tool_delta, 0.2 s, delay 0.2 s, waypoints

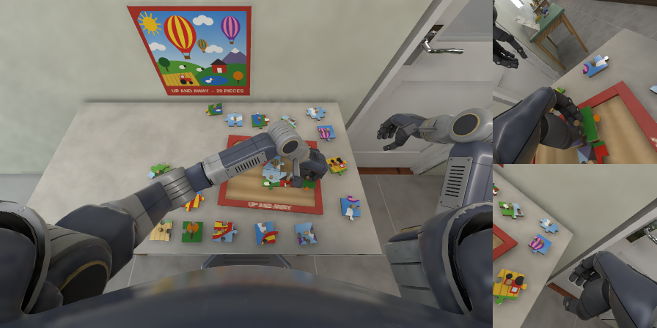R 432 500 345, 0 100 0, 0 0 100, 27, tips 15 26 124, 21 68 126, 4 68 125, -12 69 122, -28 70 109. L 203 593 264, -1 100 0, -100 -1 -3, 5, tips 15 -37 124, 24 -58 125, 6 -57 125, -9 -41 61, -21 -40 55. Base. Head 0 62. Camera 635, 0 88 47, 100 0 0

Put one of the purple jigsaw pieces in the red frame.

R501500500500500500499t500500499i500500500m500500500r500500500l500501500 L500503501505503497495t500497499i500501500m500502499r500500500l500501500 B500500500
